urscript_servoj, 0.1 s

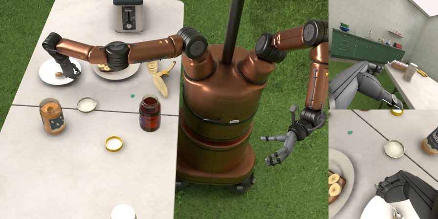R joints 60 71 -93 50 -104 -101 72, 39 -689 59, -64 26 -72, 77 13 -63, 0, tips 13 35 104, 20 44 105, 5 44 105, -8 36 47. L joints -1 32 -18 111 -78 -54 106, 548 102 236, 8 -93 -35, -100 -6 -5, 81, tips 13 10 103, 18 -89 104, 3 -89 105, -11 -90 102. Torso joints 22. Camera 1420 -239 1399, -66 -2 -75, -6 100 3
servoj([1.0473, 1.2374, -1.6293, 0.8670, -1.8187, -1.7564, 1.2518]) # right
rq_move(255) # right
set_thumb([0.013, 0.035, 0.104]) # right
set_index([0.020, 0.044, 0.105]) # right
set_middle([0.005, 0.044, 0.105]) # right
set_ring([-0.008, 0.036, 0.047]) # right
servoj([-0.0225, 0.5548, -0.3092, 1.9355, -1.3546, -0.9403, 1.8498]) # left
rq_move(0) # left
set_thumb([0.013, 0.010, 0.103]) # left
set_index([0.018, -0.089, 0.104]) # left
set_middle([0.003, -0.089, 0.105]) # left
set_ring([-0.011, -0.090, 0.102]) # left
set_torso([0.022])

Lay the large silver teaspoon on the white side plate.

servoj([1.0544, 1.2372, -1.6281, 0.8728, -1.8202, -1.7548, 1.2390]) # right
set_thumb([0.018, 0.070, 0.080]) # right
set_index([0.014, 0.021, 0.092]) # right
set_middle([0.004, 0.025, 0.091]) # right
set_ring([-0.008, 0.036, 0.046]) # right
